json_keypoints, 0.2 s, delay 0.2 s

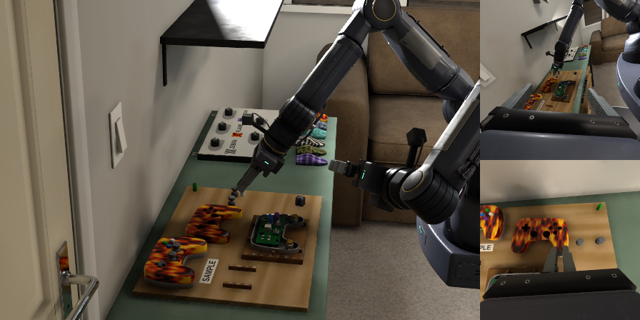R 598 -30 918, 56 2 -83, 4 -100 0, 10. L 323 346 1132, 44 -86 -26, -86 -31 -40, 110. Base. Camera 358 1631 1700, 13 -91 -39, -99 -15 1
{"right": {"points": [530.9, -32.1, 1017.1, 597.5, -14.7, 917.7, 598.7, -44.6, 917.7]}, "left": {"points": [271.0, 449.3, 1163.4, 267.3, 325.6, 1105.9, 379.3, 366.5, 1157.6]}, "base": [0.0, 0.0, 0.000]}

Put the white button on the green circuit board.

{"right": {"points": [460.9, 15.8, 1011.6, 527.6, 25.3, 911.8, 527.4, 5.3, 911.8]}, "left": {"points": [271.0, 449.2, 1163.7, 267.3, 325.7, 1105.9, 379.3, 366.5, 1157.8]}}
